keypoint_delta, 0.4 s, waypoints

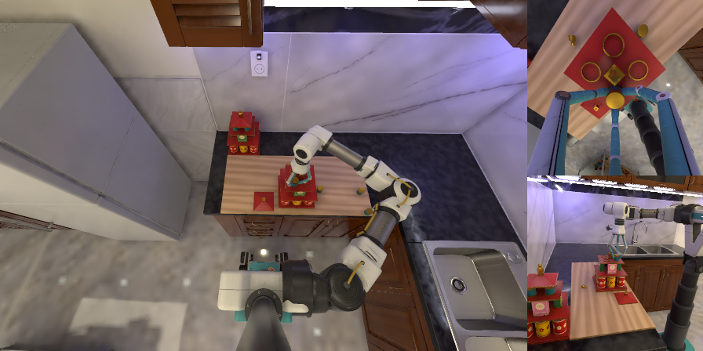R 155 903 435, -1 100 1, 21 1 -98, 29, tips 0 -20 199, 17 10 199, -19 11 199. Base. Camera 1134, 0 89 46, 100 0 0

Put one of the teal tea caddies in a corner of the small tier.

R500499500501501495499501504t500499500i501500500m499500500 B500500500
